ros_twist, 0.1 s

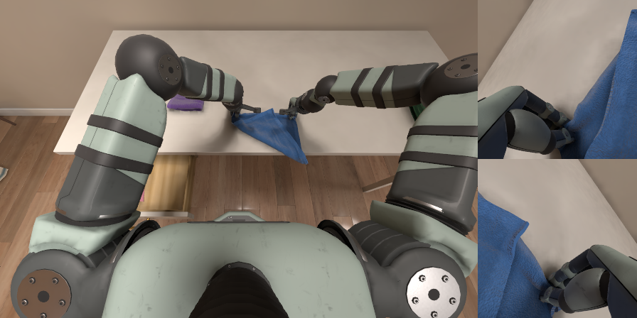R 570 -217 814, -6 1 -100, 100 -3 -6, 0, tips 13 31 105, 17 43 106, 2 41 106, -10 38 103. L 580 6 814, -7 1 -100, -100 4 7, 0, tips 12 -31 105, 18 -44 106, 3 -40 106, -11 -38 102. Base. Head 0 66. Camera 112 -1 1397, 41 0 -91, 0 -100 0

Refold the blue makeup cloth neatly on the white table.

right_twist: {linear: {x: 0.012, y: 0.010, z: 0.048}, angular: {x: 0.02, y: 0.01, z: 0.10}}
right_gripper: {position: 0.000}
right_thumb: {thumb_x: 0.000, thumb_y: 0.000, thumb_z: 0.000}
right_index: {index_x: 0.000, index_y: 0.000, index_z: 0.000}
right_middle: {middle_x: 0.000, middle_y: 0.000, middle_z: 0.000}
right_ring: {ring_x: 0.000, ring_y: 0.000, ring_z: 0.000}
left_twist: {linear: {x: 0.001, y: 0.000, z: 0.039}, angular: {x: 0.00, y: -0.02, z: 0.09}}
left_gripper: {position: 0.000}
left_thumb: {thumb_x: 0.000, thumb_y: 0.000, thumb_z: 0.000}
left_index: {index_x: 0.000, index_y: 0.000, index_z: 0.000}
left_middle: {middle_x: 0.000, middle_y: 0.000, middle_z: 0.000}
left_ring: {ring_x: 0.000, ring_y: 0.000, ring_z: 0.000}
cmd_vel: {linear: {x: 0.000, y: 0.000}, angular: {z: 0.00}}
head: {pan: 0.00, tilt: 0.00}
